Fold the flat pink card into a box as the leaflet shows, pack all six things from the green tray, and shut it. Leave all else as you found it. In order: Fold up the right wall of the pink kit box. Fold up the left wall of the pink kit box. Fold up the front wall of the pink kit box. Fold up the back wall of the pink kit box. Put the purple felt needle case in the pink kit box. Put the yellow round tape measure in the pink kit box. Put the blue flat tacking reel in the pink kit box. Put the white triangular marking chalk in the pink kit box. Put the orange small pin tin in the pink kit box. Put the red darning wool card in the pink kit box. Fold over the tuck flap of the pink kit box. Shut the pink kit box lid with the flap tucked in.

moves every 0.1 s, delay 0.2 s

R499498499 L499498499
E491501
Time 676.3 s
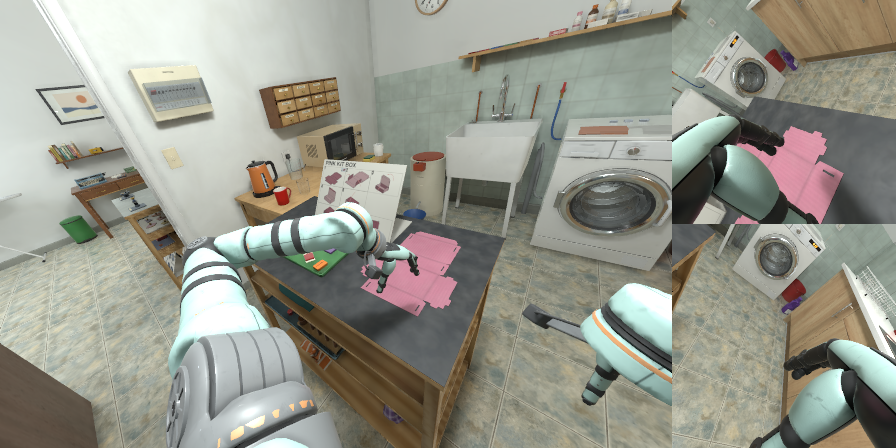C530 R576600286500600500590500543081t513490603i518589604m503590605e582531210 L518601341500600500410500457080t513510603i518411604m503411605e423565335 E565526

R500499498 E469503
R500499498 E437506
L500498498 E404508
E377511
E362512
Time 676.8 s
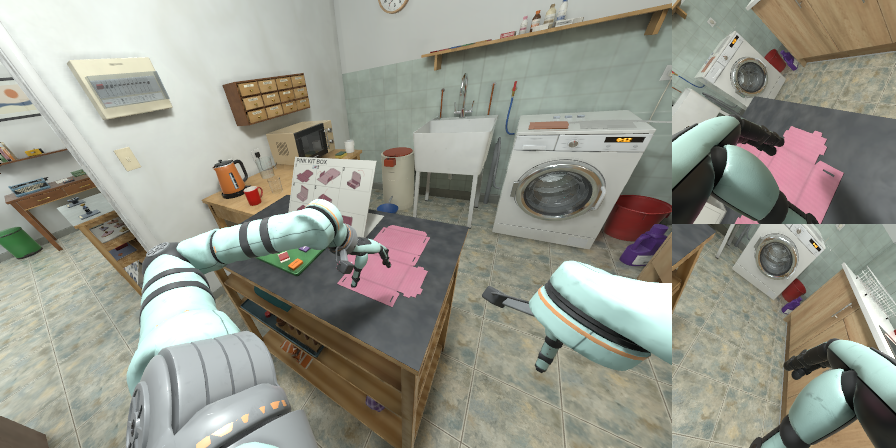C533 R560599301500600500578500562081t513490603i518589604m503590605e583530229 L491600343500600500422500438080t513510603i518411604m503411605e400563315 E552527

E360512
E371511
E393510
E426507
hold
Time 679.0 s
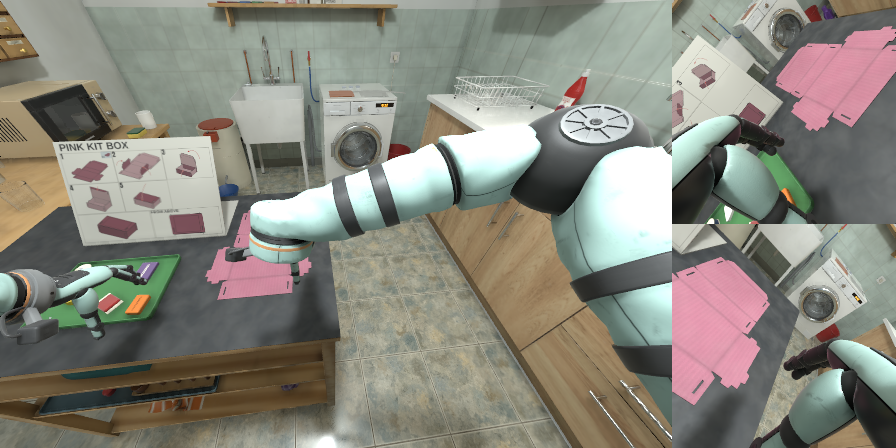C542 R481595321501600500505500600081t513490603i518589604m503590605e553526291 L405597297501600500495500400080t513510603i518411604m503411605e367559211 E502531

B504523524
B506537538
B506546549
B506551554
B507550553
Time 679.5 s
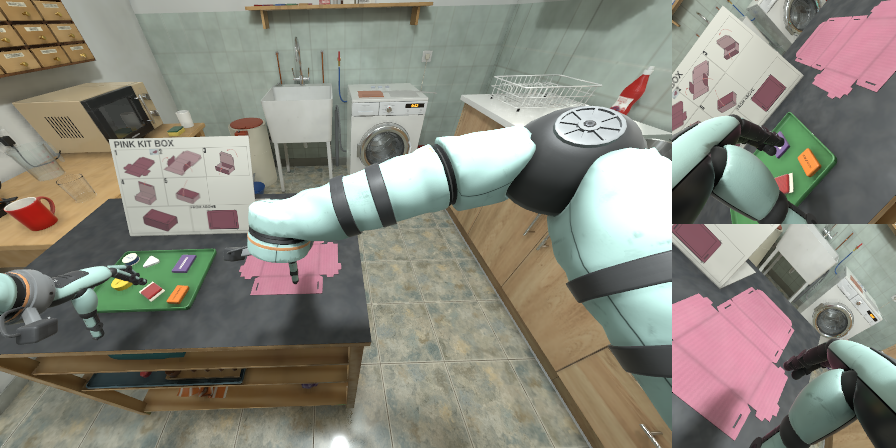C542 R478595321500600499504501600081t513490603i518589604m503590605e547526290 L402596296500600500496500400080t513510603i518411604m503411605e362560209 E502531

B506543545
B504531533
B503516518
hold
hold
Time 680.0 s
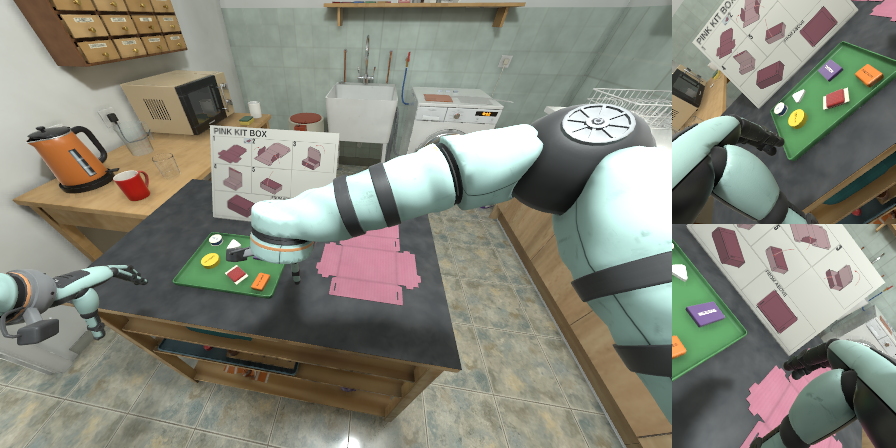C542 R481595321501600500505500600081t513490603i518589604m503590605e553526291 L405596296501600500495500400080t513510603i518411604m503411605e366559210 E502531

hold
hold
hold
hold
hold
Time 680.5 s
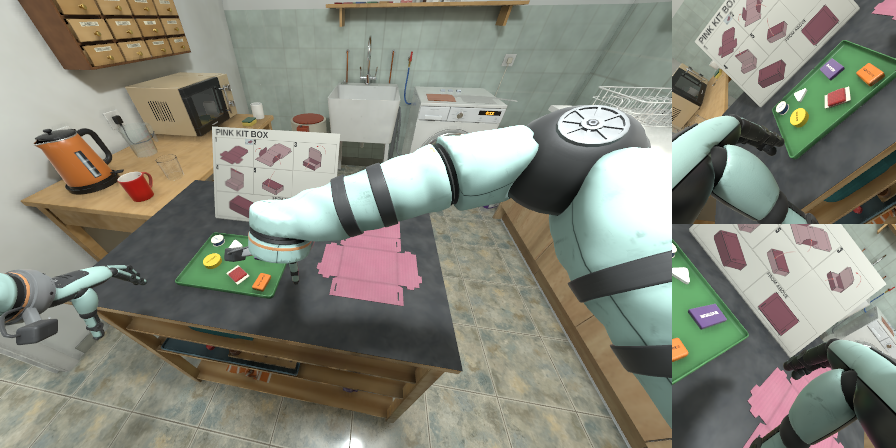C542 R480595321500600500504500600081t513490603i518589604m503590605e549526291 L403596297500600500496500400080t513510603i518411604m503411605e364560210 E502531

hold
L502498499
hold
R500499498
R499501497498501502500
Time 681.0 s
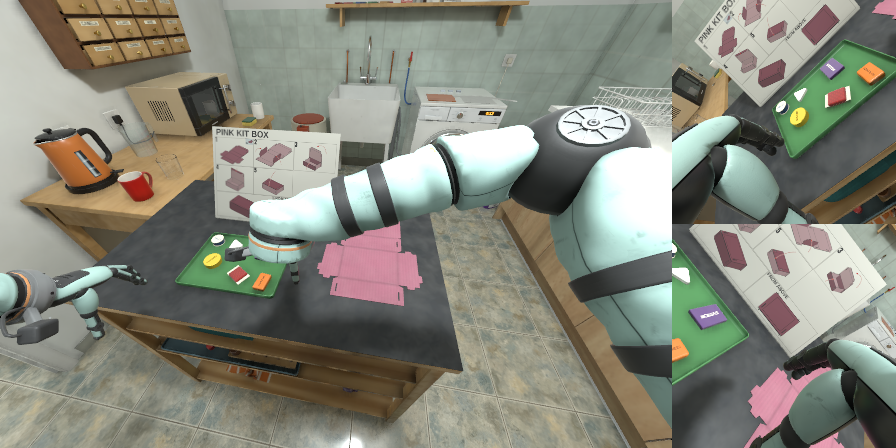C542 R480595321500600500504500600081t513490603i518589604m503590605e549526291 L403596297500600500496500400080t513510603i518411604m503411605e363560210 E502531

R498503494495502505500e503505502
R496506490491503509500e503505502
R493509486487504512500e505505502
R490509482484506516500e508508503
R488508478480510519500e511511504
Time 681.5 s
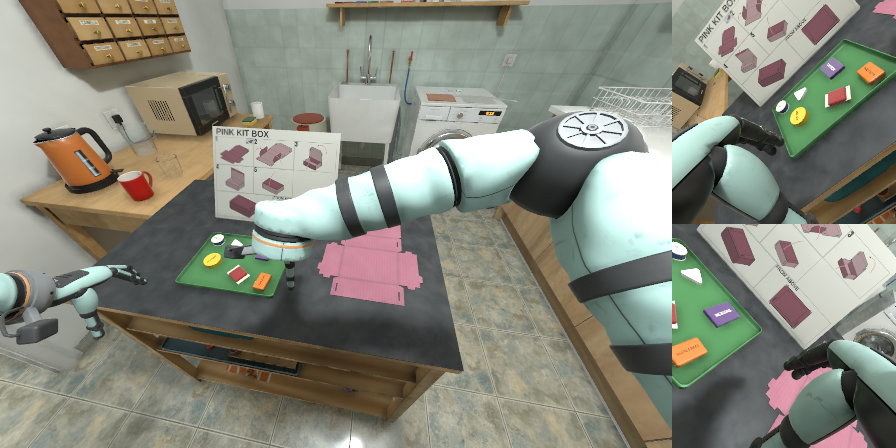C542 R477598318490599489507511599081t513490603i518589604m503590605e551528291 L403596297500600500496500400080t513510603i518411604m503411605e364560210 E502531

R485505476476513522500e513512504
R481501475472516526500e515514504
R478493476469520529500e517517504
R477484480465524531500e518520504
R478476487460529533500e521521503
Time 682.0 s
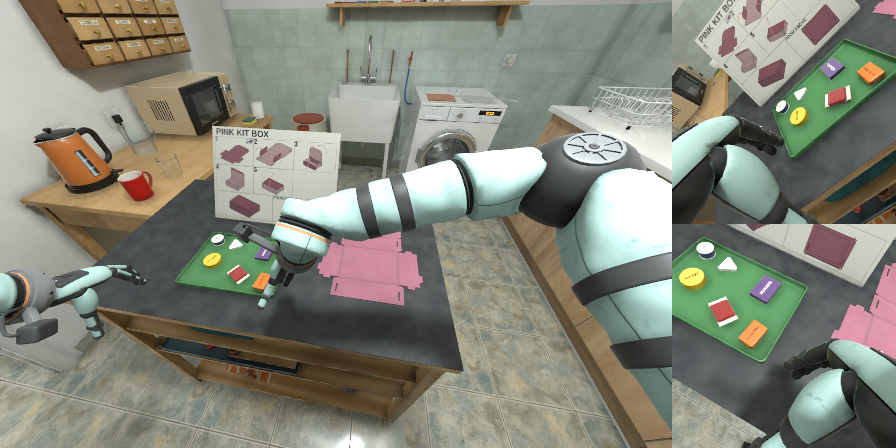C542 R467600305446573458515557581081t513490603i518589604m503590605e557533293 L403596297500600500496500400080t513510603i518411604m503411605e364560210 E502531

R481469499457533534500e522522502
R487462513454537535500e524522500
R496459529451540535500e524525499
R508459544449541535500e524526498
R522463557449543535500
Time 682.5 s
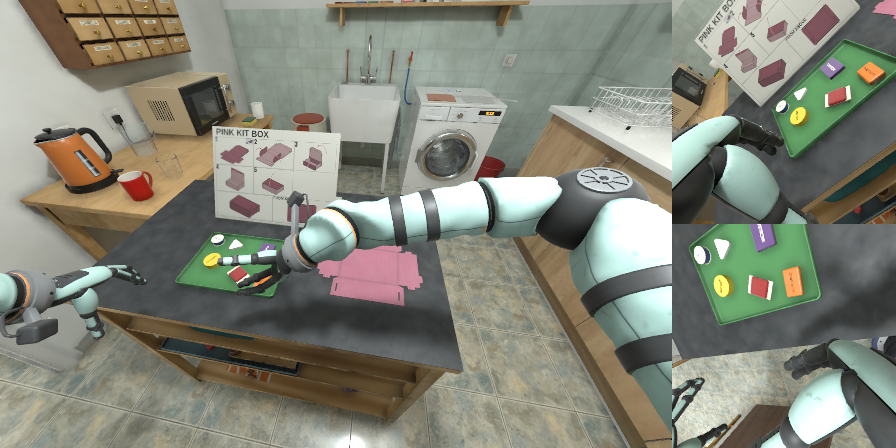C542 R454582306402492484491599508081t513490603i518589604m503590605e568542294 L403596297500600500496500400080t513510603i518411604m503411605e364560210 E502531

R537469566451543535500
R551477569453542534500e527528492
R564486568455542533500e527526490
R574496561456540530500e528525487
R580506550457538528500e526523486
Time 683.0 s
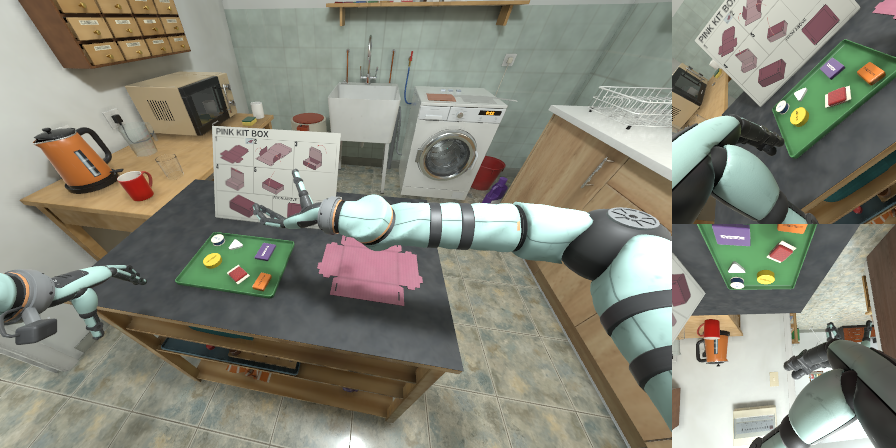C542 R478565347455472585415543469081t513490603i518589604m503590605e585556290 L403596296500600500496500400080t513510603i518411604m503411605e364560210 E502531

R581516537459536526500e525521485
R579525524459533524500e524519484
R574529511460529521500e523517483
R568531498462525519500e522514482
R561531488463522517500e521512482
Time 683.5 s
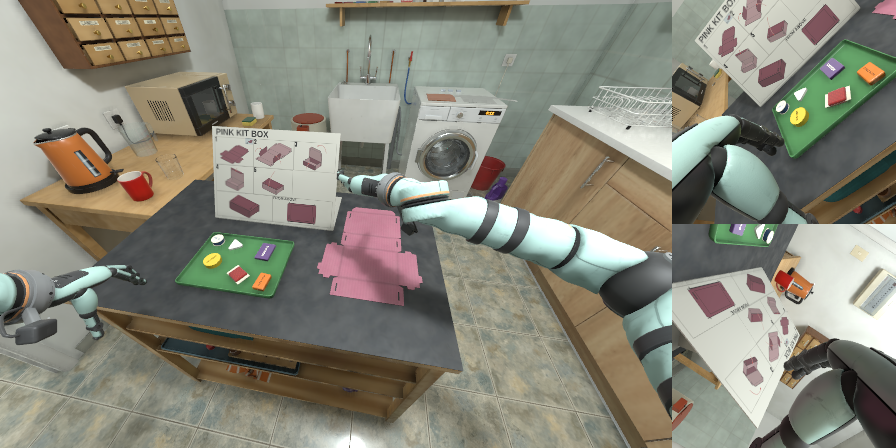C542 R523578365515543589403491520081t513490603i518589604m503590605e599567281 L403596296500600500496500400080t513510603i518411604m503411605e363560210 E502531

R555528481465519515500e519510482
R550525475468516512500e518509481
R546522472470512510500e517507481
R541518471473509509500e516505482
R536513471476507508500e514504484
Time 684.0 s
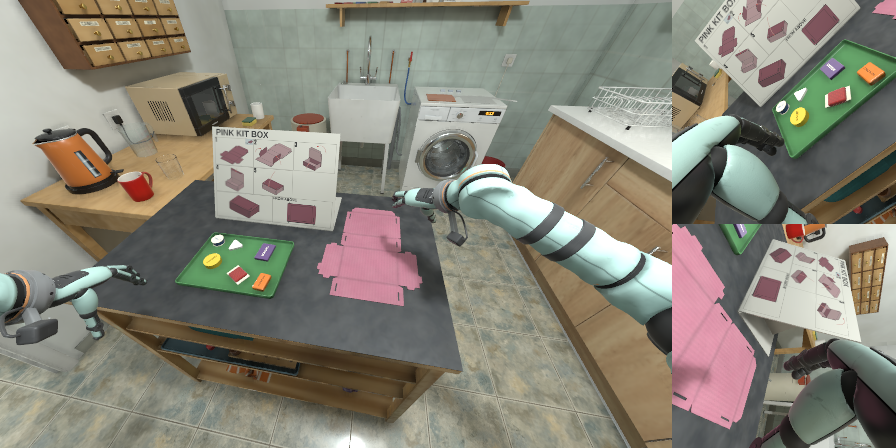C542 R552596353519590539418492557081t513490603i518589604m503590605e610572270 L403596297500600500496500400080t513510603i518411604m503411605e363560210 E502531

R532509473480505507500e512502485
R527506475483503506500e510501487
R521503478486502505500e508501490
R516502483489501503500e506500492
R512500488492500502500e503500495 L500498499
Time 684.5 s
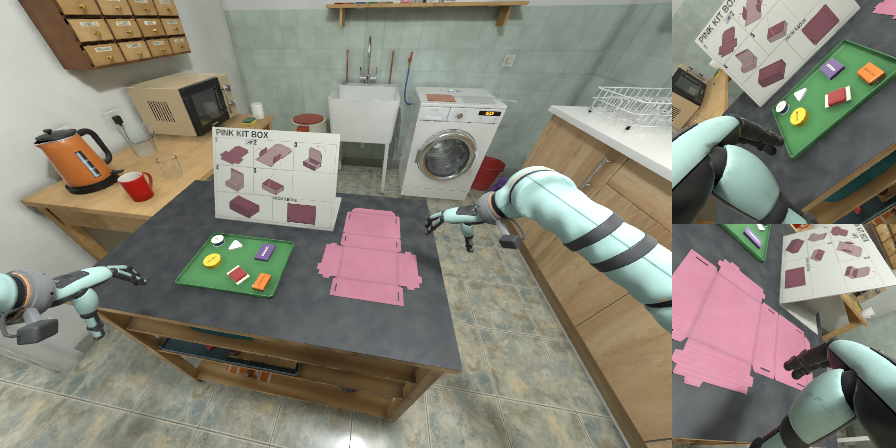C542 R567601338508600503424504565081t513490603i518589604m503590605e617573261 L403596297500600500496500400080t513510603i518411604m503411605e363560210 E502531

R508499492495500502500
R504499495
hold
hold
hold
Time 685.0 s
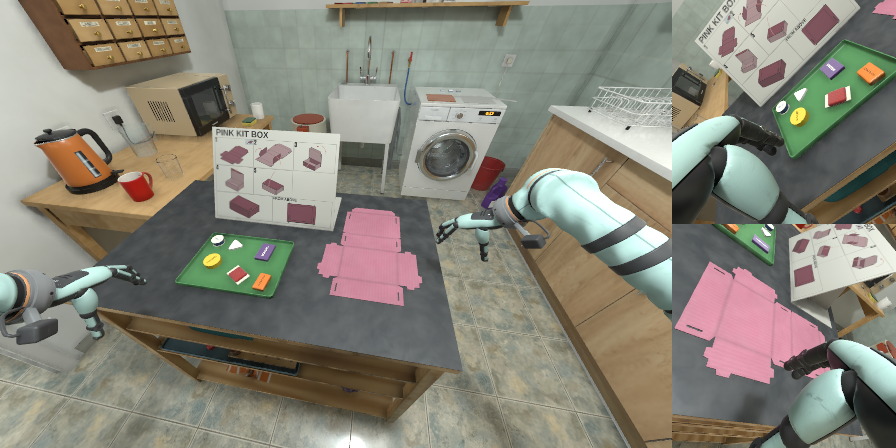C542 R571602334505600495424507564081t513490603i518589604m503590605e619573259 L403596297500600500496500400080t513510603i518411604m503411605e363560210 E502531

hold
R500498499
R500497499
hold
R500498498
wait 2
Lt501500500i500499500
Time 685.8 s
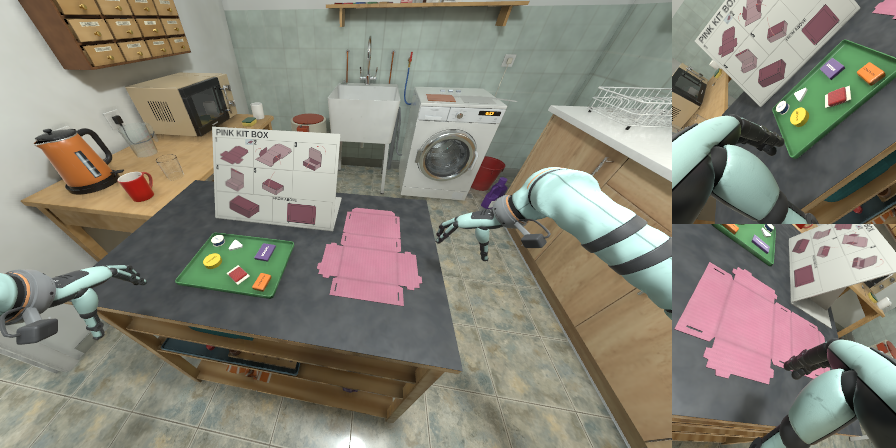C542 R571602334505600495424507564081t513490603i518589604m503590605e619573259 L403596297500600500496500400080t513510603i518411604m503411605e363560210 E502531

Lt517490502i501494498m500496500
Lt542465496i502486493m500488497
Lt549440481i504475483m500474491
Lt528425465i504476482m500469484
Lt496435463i502485487m500479488
Lt483460477m500488490
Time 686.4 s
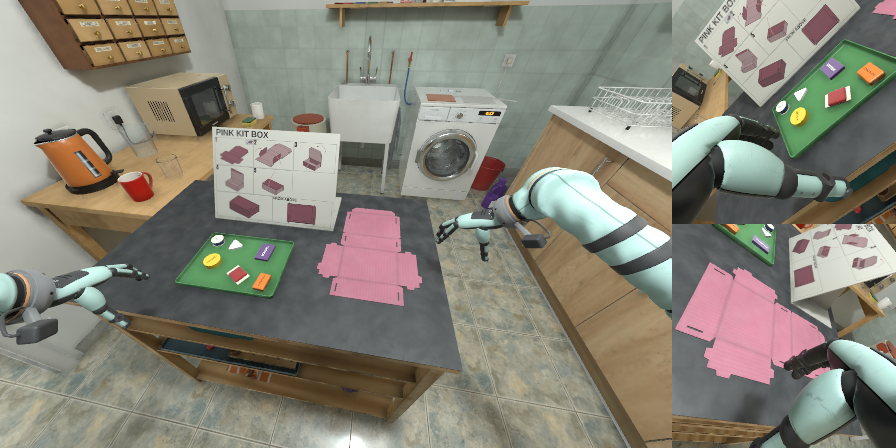C542 R571602334505600495424507564081t513490603i518589604m503590605e619573259 L403596297500600500496500400071t554480600i520397597m503397602e363560210 E502531

Lt487483490m500494494
Lt493497500i501504503m500506505
Lt493506509i502511509m500544519
Lt488512513i502520515m501583500
Lt481516512m501579463
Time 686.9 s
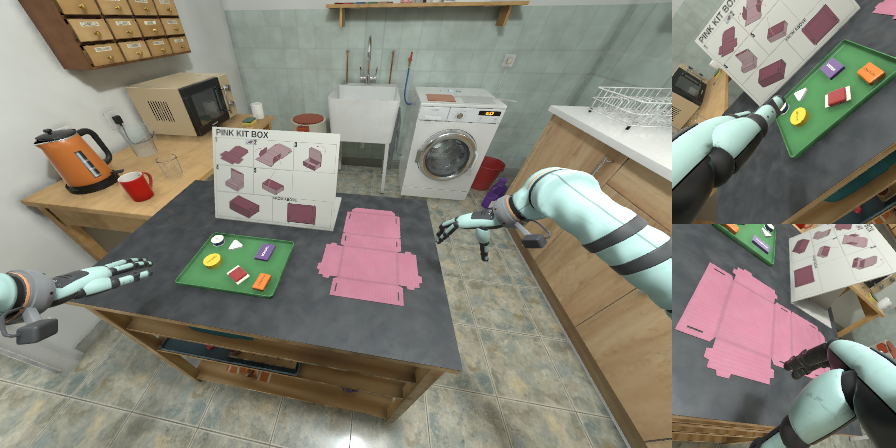C542 R571602334505600495424507564081t513490603i518589604m503590605e619573259 L403596297500600500496500400025t552416565i522383585m503374589e363560210 E502531

Lt482511506m501547451
Lt488507502i500508504m500512468
Lt496502499i500506502m500501489
Lt499502500m500500494
Rt501500500
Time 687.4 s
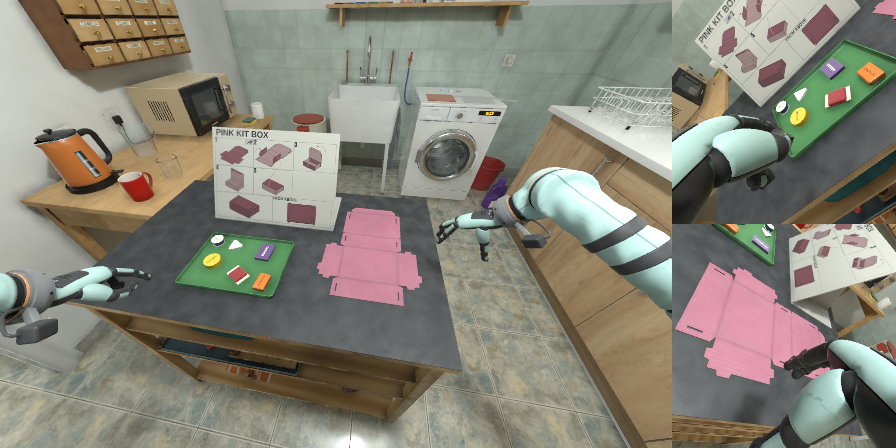C542 R571602334505600495424507564081t513490603i518589604m503590605e619573259 L403596297500600500496500400000t528433579i524405601m504467559e363560210 E502531

Rt517510502i501506498m500503500 Lm500500497
Rt542535496i502517491m500511497
Rt549560481i503523485m500528490
Rt528575465i504527478m500528487
Rt495567463i503517485m500522487
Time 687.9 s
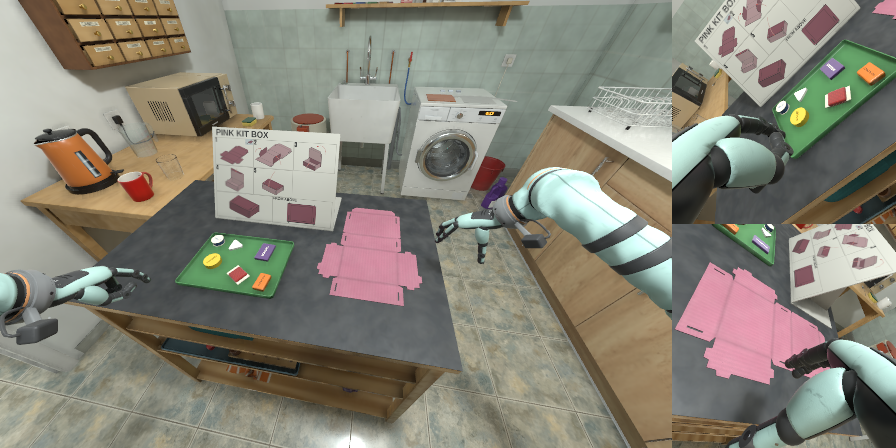C542 R571602334505600495424507564077t543509604i519599600m503597604e619573259 L403596297500600500496500400000t528434579i524408602m504467554e363560210 E502531

Rt481541476
Rt484517491m500505495
Rt492503501i501499501m500492505
Rt494494508i501489509m501451516
Rt490488513i502485512m501416494
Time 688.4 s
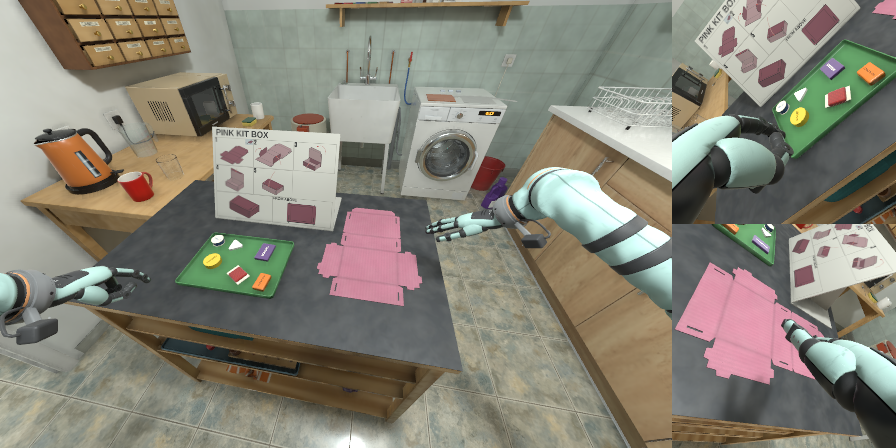C542 R571602334505600495424507564025t551584564i522618584m503625589e619573259 L403596297500600500496500400000t528434579i524408602m504467554e363560210 E502531

Rt483484512i502483511m501424459
Rt483487507i501488507
Rt488494502m500491469
Rt495497499i500498500
Rt499497501i501500499m500500495
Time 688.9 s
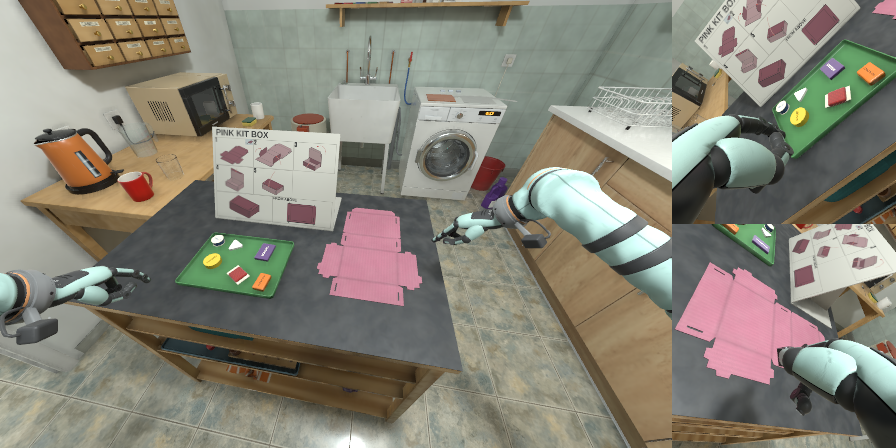C542 R571602334505600495424507564000t532570579i524596601m504534566e619573259 L403596297500600500496500400000t528434579i524408602m504467554e363560210 E502531

Ri501501499
Rt500499501 Le501516504
Le503532507
Le504535507
Le506534509
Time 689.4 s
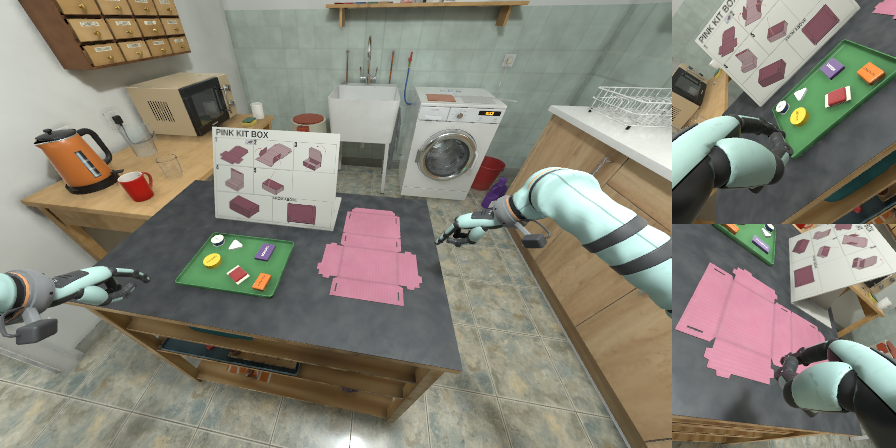C542 R571601334505600495424507564000t528566579i524590604m504533554e619573259 L403596296500600500496500400000t528434579i524408602m504467554e364567211 E502531

L504499500e507530514
R501500499i500503498 L520500508497503501500e499504527
R501502500 L535502515495506502500e494476542
R501503500 L544503519494507502500e495463551
R500503499 L548503521494507502500e503465561
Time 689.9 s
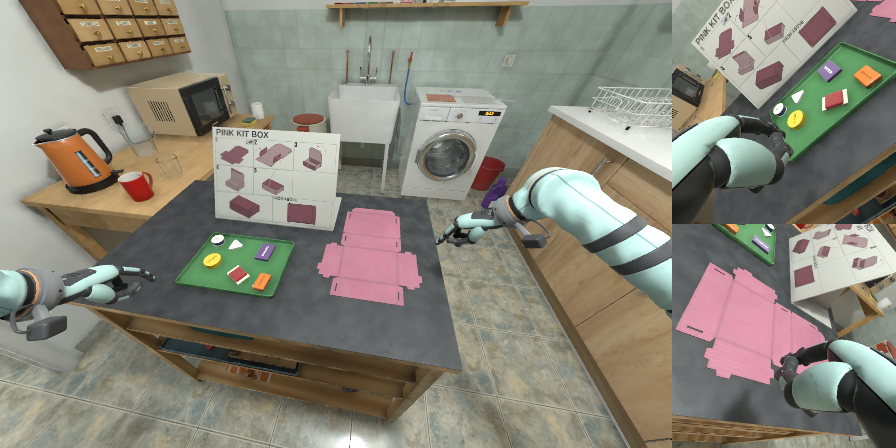C542 R571602334505600495424507564000t527566579i524590604m504533554e619573259 L407596298500600498494498400000t528434579i524408602m504467554e366577218 E502531

R500503498 L548503521494506501500e512484564
R500504499 L547503520494507501500e520508563
R500503499 L548502520494508501500e529518563
R500503498 L549503521494507501500e536518560
R500503499 L550503521494507501500e540515555
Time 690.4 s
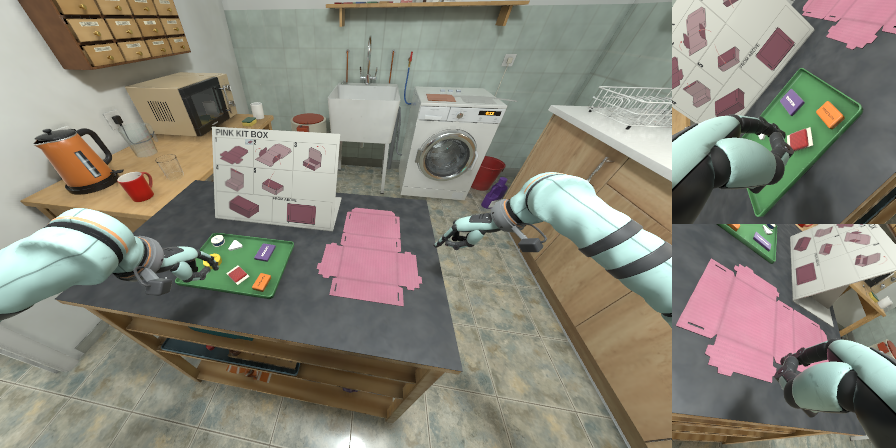C542 R571605334505600495424507564000t527566579i524590604m504533554e619575259 L434599310493599485480483403000t528434579i524408602m504467554e373568258 E502531

R500504499 L550503520494508501500e544512550
R500505499 L550503521494508502500e546509544
R500505499 L549503521494507502500e549506539
R500505498 L549504520494507501500e550505533
R500505498 L549505520495507501500e552505528
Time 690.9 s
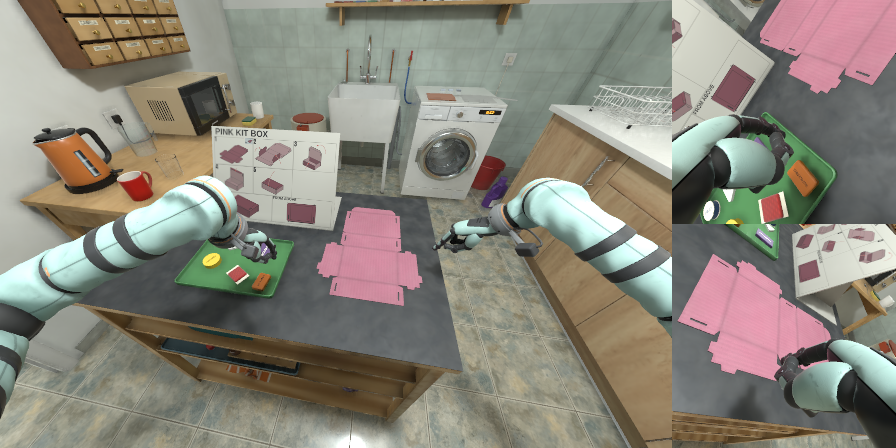C542 R571607334505600495424507564000t527566579i524590604m504533554e618576258 L458601321486596474469471409000t528434579i524408602m504467554e392572280 E502531

R500504499 L549504520495507501500e555503524
R500504499 L549504520494507501500e557501520
R499503499 L548505521494507501500e560499515
R499503499 L547504521495507501500e562497510
R499503499 L546504519495507501500
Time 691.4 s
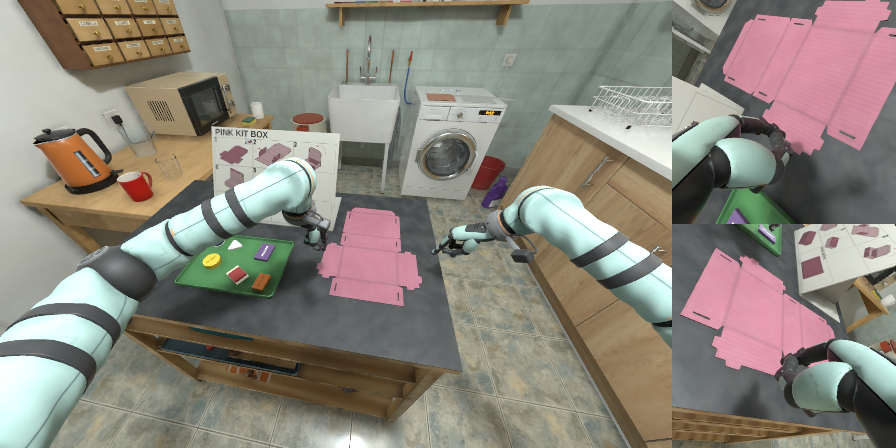C542 R571611333505600495424507564000t527566579i524590604m504533554e618578257 L488604334477590463458457420000t528434579i524408602m504467554e428571297 E502531

R499502498 L540504516495506501500
R499500498 L522502508
R499499499 L505501501501501499500
hold
hold
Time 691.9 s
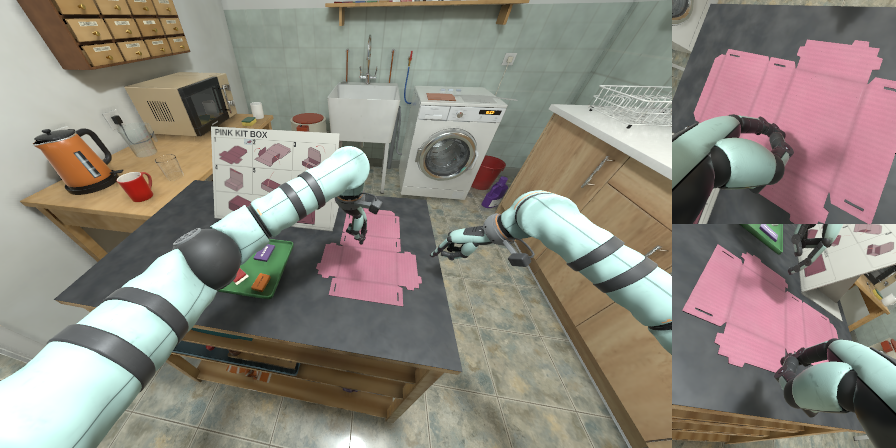C542 R570613333505600495424507564000t527566579i524590604m504533554e617579257 L506606342471586458452449429000t528434579i524408602m504467554e450567297 E502531

hold
L500498498
hold
L498497497
hold
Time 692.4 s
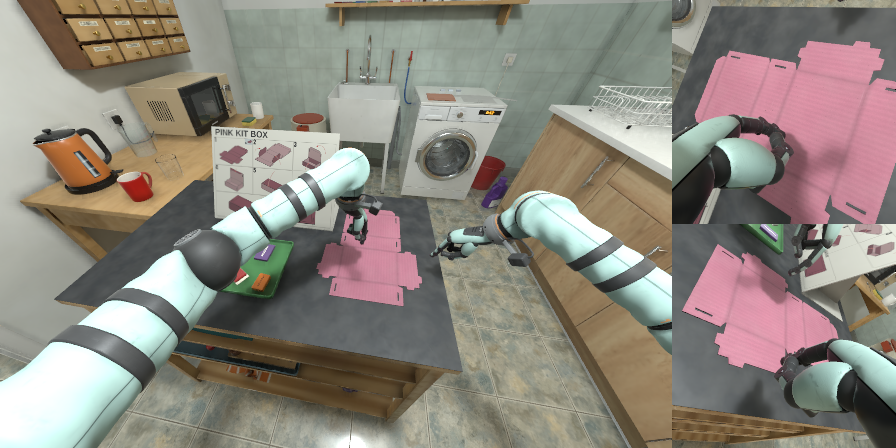C542 R571613333505600495424507564000t527566579i524590604m504533554e617579257 L507607342472587459451450429000t528434579i524408602m504467554e450568297 E502531

hold
hold
hold
R499502499 L499503499
R499511499e504502503 L499512499499500500500e500510504
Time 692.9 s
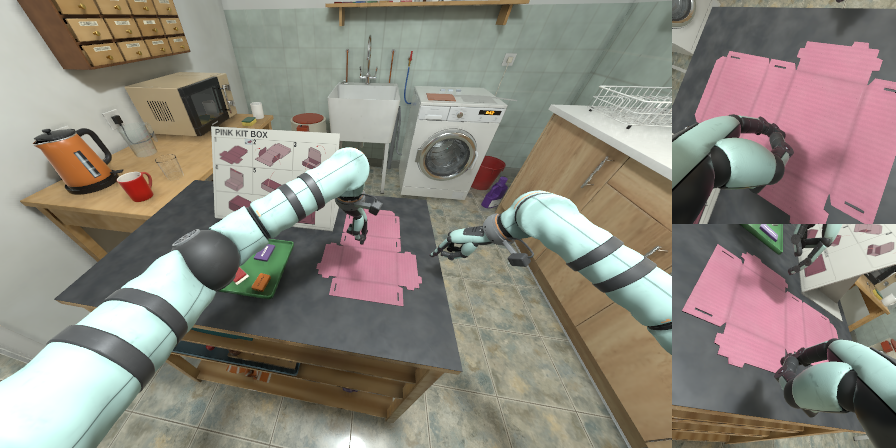C542 R571613333505600495424507564000t527566579i524590604m504533554e618579257 L507606341472587459451450428000t528434579i524408602m504467554e450568298 E502531

R499519499e508506505 L499519499e496519509
R499521500e508511506 L499521501e493523512
R499514501e507509505 L499514501e492516512
R499506499e505504503 L499505498e493505509
R499497497e502498501 L499497496501500500500e497496504
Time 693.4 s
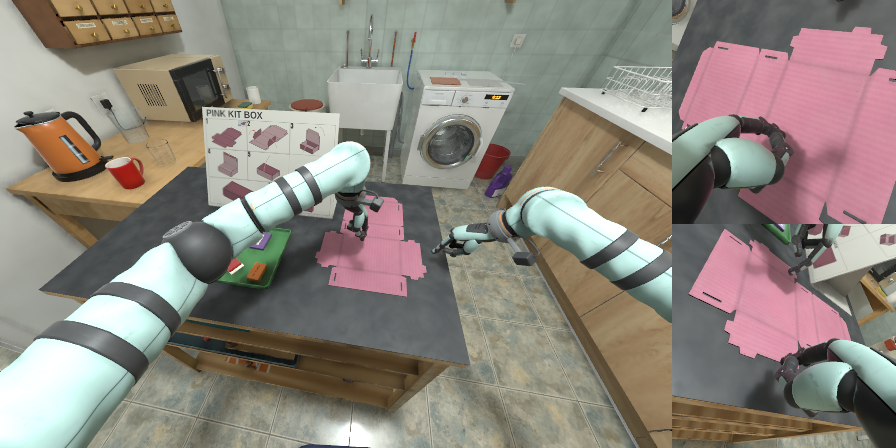C545 R570611327505600495424507564000t527566579i524590604m504533554e621571251 L506605335471586458451449429000t528434579i524408602m504467554e446565295 E502531

hold
L499497497
R499500499
hold
R498503500 L498505500
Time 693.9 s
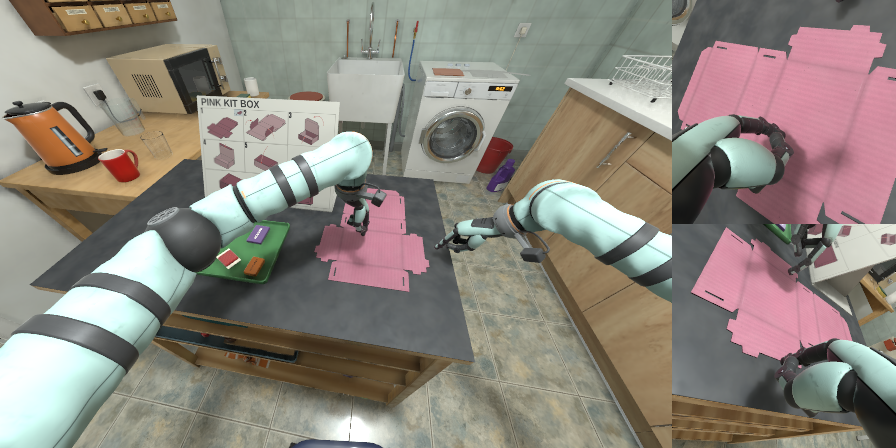C545 R570609326505600495424507564000t527566579i524590604m504533554e622568251 L506603334471586459451450428000t528434579i524408602m504467554e445562296 E502531

R496511501 L498516501500500499500
R495516501 L498522502
R496512500 L498517501
R497507500 L499509499
R497505500 L499503498
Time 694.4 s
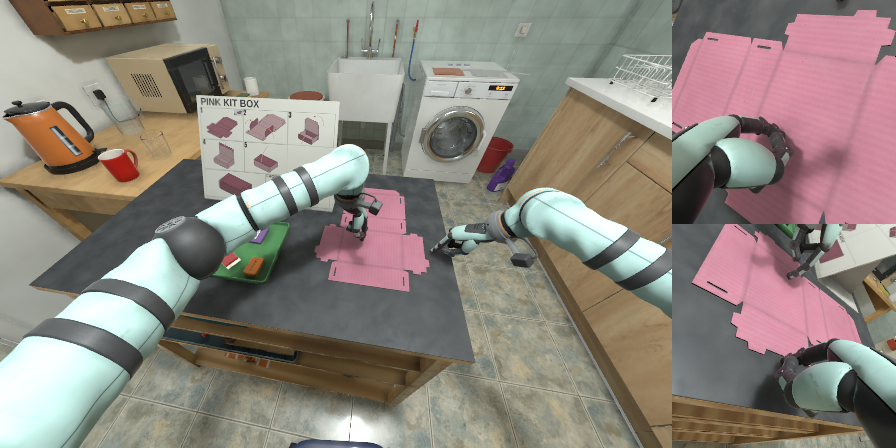C545 R569615327505600495424507564000t527566579i524590604m504533554e621571251 L506610335472586458451450429000t528434579i524408602m504467554e445566295 E502531

R496505500
R492502501i500502498 Li501499500
R490501501i501503498
Ri501504497 Li501500500
Ri502505497 Li502499500
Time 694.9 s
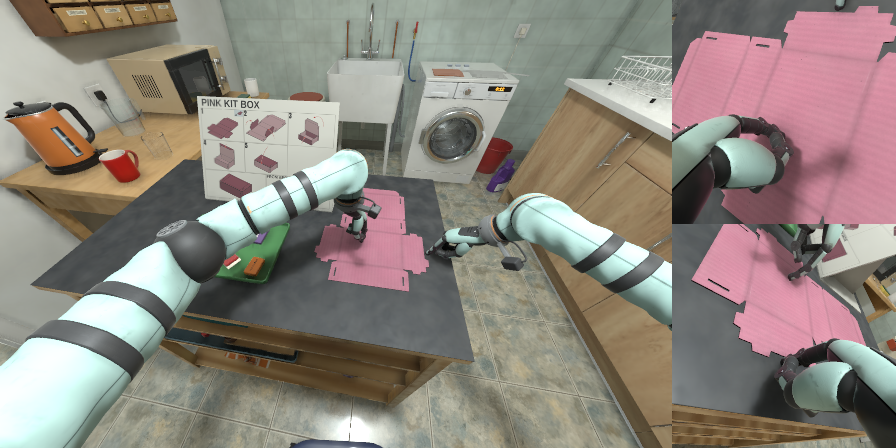C545 R566617328505600496424506564000t528566579i523588605m504533554e619574253 L506611336473587460451451428000t528434579i523409602m504467554e445567296 E502531

Ri502506496
Ri503506495
R499504499500500502500i503506495 Li502498499
R501507499501500509500i503506495 L498503498i502497499
R503509498502500514500 L499504498i502497499
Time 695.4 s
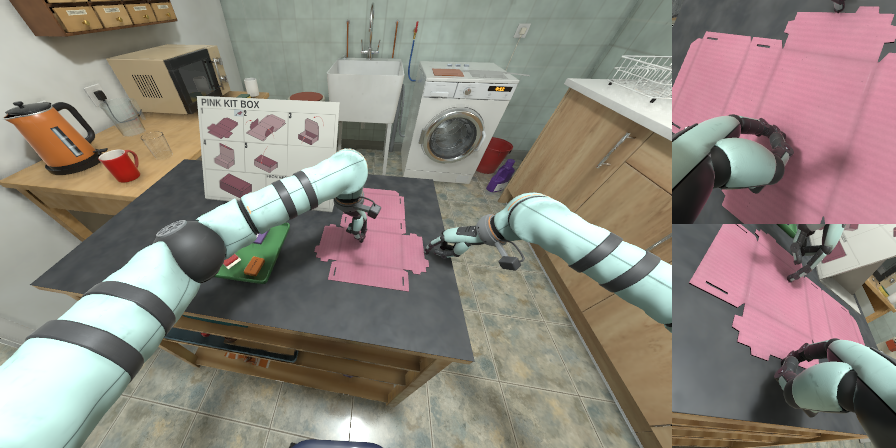C545 R566617328504600496424505565000t528566580i523588603m504533554e619574253 L506611336473587460451452428000t528434579i523409603m504467554e445567296 E502531

R502509498503500516500i503507496
R500509499503499517500 L498504498i503496499
R499508500503499518500i503505498
R497506500503500517500i503505499
R497503500502500514500i503504500
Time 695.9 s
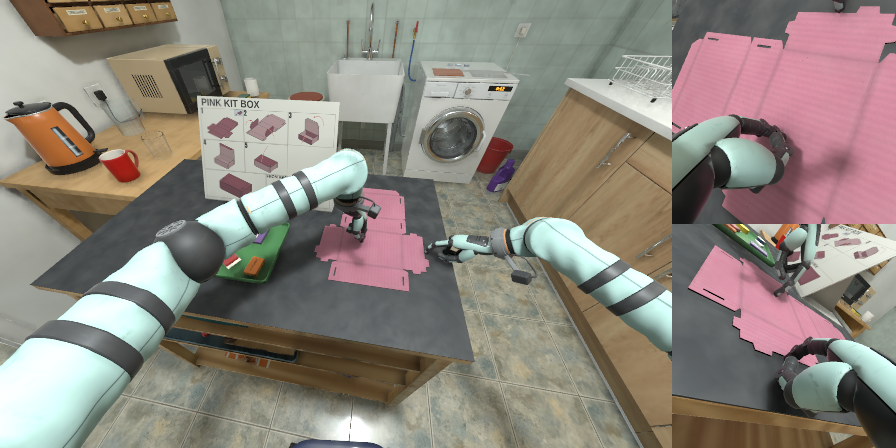C545 R566622328475597501426480564000t528566580i524591599m504533554e620582246 L506611336473588460450452428000t528434579i524410603m504467554e445567296 E502531

R496500500502500510500
R495496500501500506500 Li503495498
R494492500500500503500i503506499
R493490500500499502500 Li503494497
R492488501
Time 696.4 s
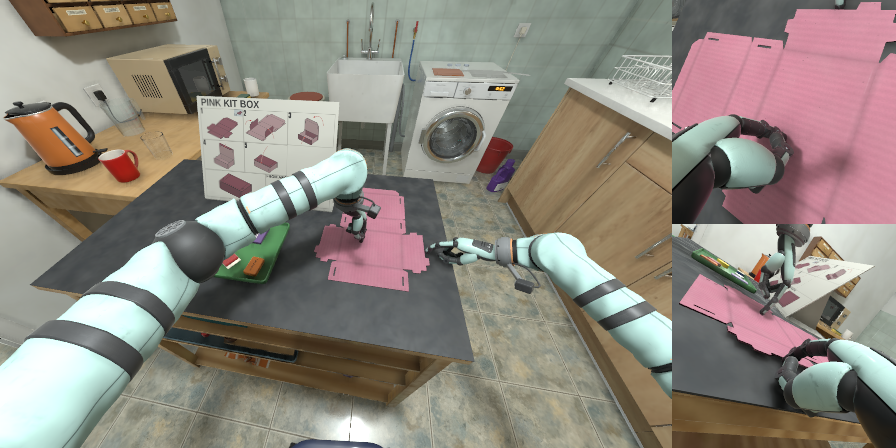C545 R565622328456590505432463564000t528566580i524589601m504533554e617591242 L506611336473588460451452428000t528434579i523410604m504467554e444567296 E502531

R490488501i503507499
R490490501500500500500 Li504493496
R493494501i501506498 Li505492496
R498497500i498499501
Ri498497501
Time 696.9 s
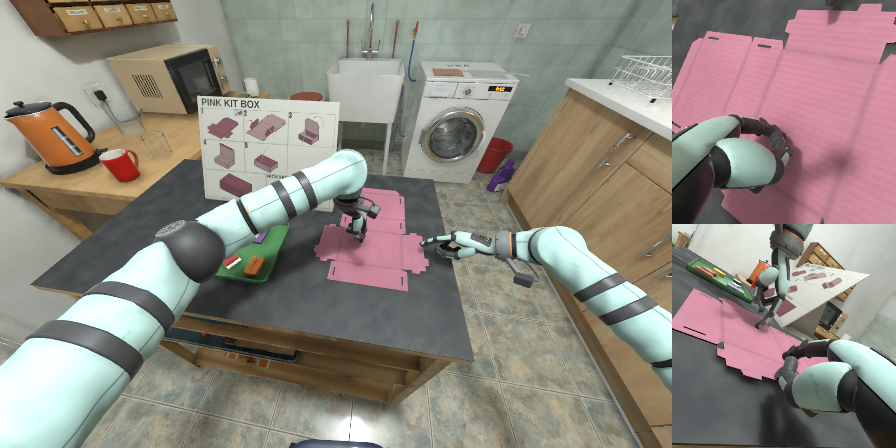C545 R562617328454589505433462563000t528566580i526595601m504533554e618589243 L506611336473588460450452428000t528434579i524409602m504467554e445567295 E502531

Li503492497
R502499499500500497500 L499502498
R509499498499500490500 L499499498
R513497497497500485500 L500497498
R511495497496500483500
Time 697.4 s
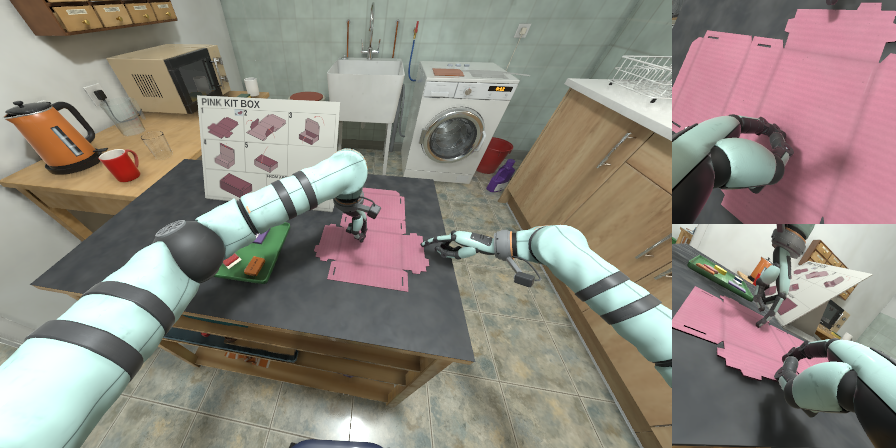C545 R563617328458590505431465564000t528566580i524592602m504533554e619588243 L506611336473587460451452428000t528434579i525407602m504467554e445567295 E502531

R506495497497500483500 Li500499499
R503494498497500483500 Li499498499
R500493498497500483500 Li499501501
R499494498497500482500 Li498504502
R499495499497500485500 Li498503501
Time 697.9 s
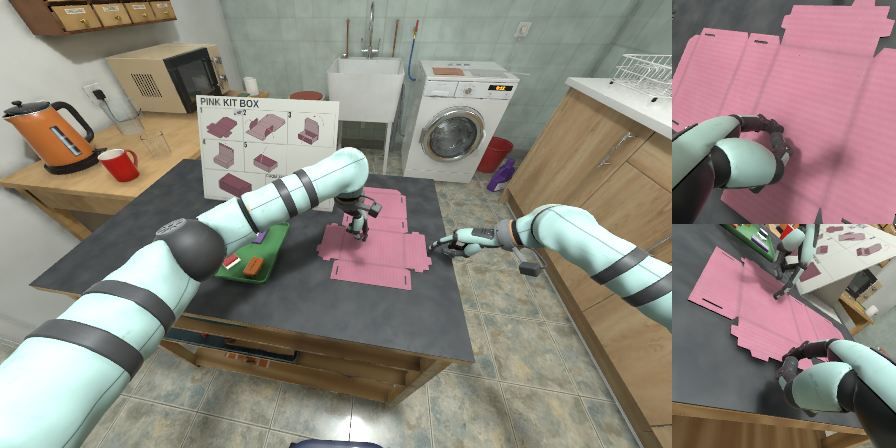C545 R568616327488599499424492565000t528566580i524592602m504533554e622576246 L506610335472587459451450429000t528434579i527401599m504467554e445567295 E502531

Li498504502
R499497499500500498500 Li499503501
hold
Li500502501
hold
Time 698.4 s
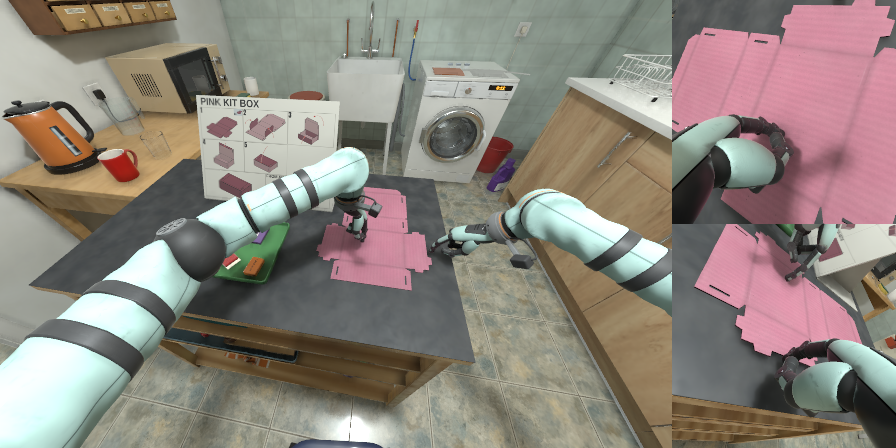C545 R569614326506600496424507565000t528566579i524592602m504533554e621570251 L506610335472587459451450429000t528434579i524408602m504467554e445566295 E502531

hold
R497499499 L498498499
L498498499
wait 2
R501502501 L499502499
R502506504 L499505499
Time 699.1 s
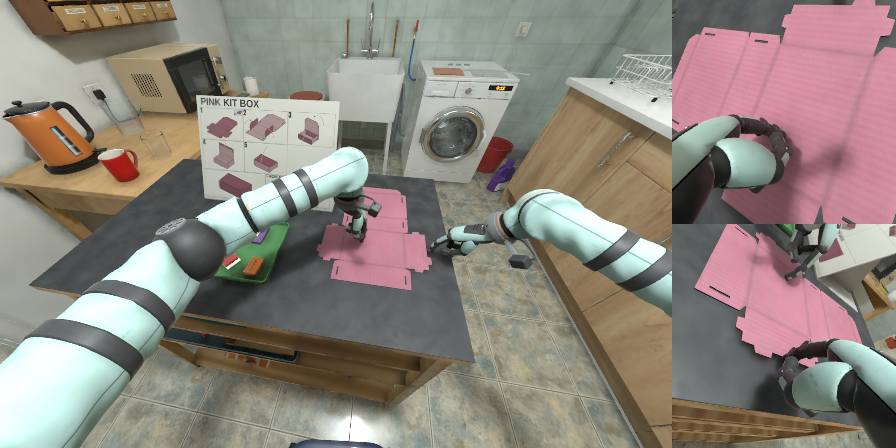C545 R568614326505600496424507565000t528566579i524592602m504533554e621570251 L506610335472587459451450429000t528434579i524408602m504467554e445566295 E502531

R501507503500499500500 L498505498
R498506501 Li500499499
R493503502
R490501502 Li500498499
Ri500501500 L498504499i501499500
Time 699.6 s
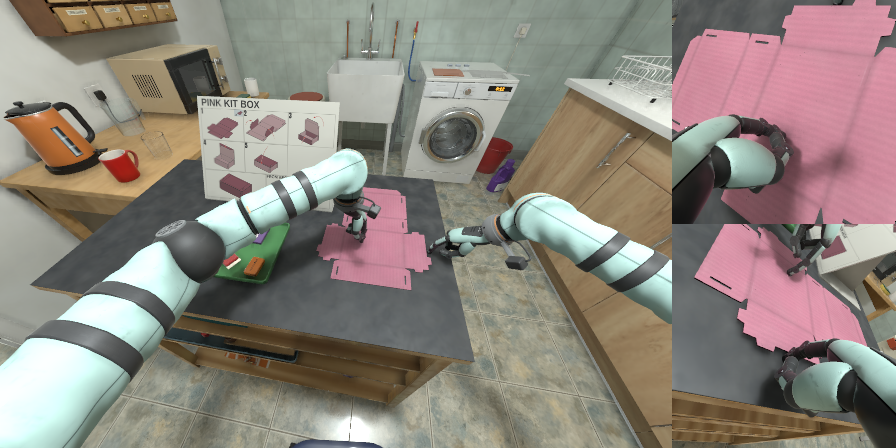C545 R569617328505600496424506564000t528566579i524592602m504533554e620573253 L506611336473588460450452428000t528434579i524409602m504467554e445567296 E502531

R496502500 Li501498500
Ri502505499 Li502498500
hold
R498503500499500500500i503506498 Li502497499
R500506499500500506500i504510496
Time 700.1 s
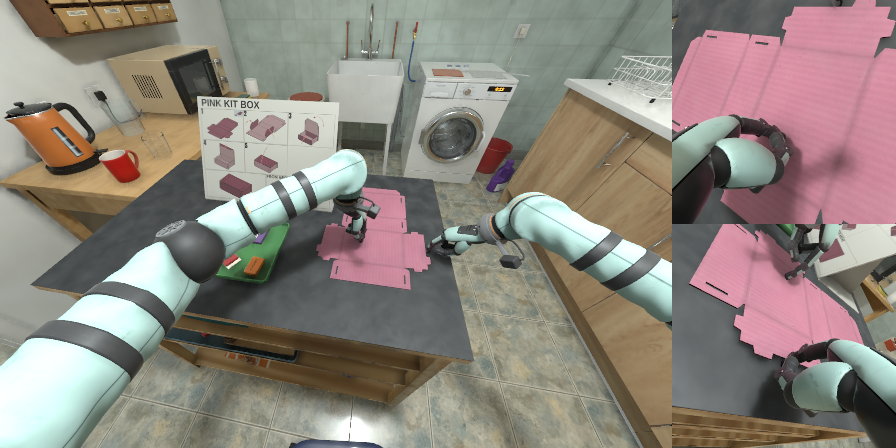C545 R567617329504600497424505565000t528566579i522586604m504533554e619573254 L506611336473588460450452428000t528434579i523409603m504467554e445567296 E502531

R503510499501500513500i505511496 Li502497498
R502511499502499516500 Li502496498
R499511499503499516500i504509496
R497510500502500516500
R496509500502500516500i503508496 Li503496499
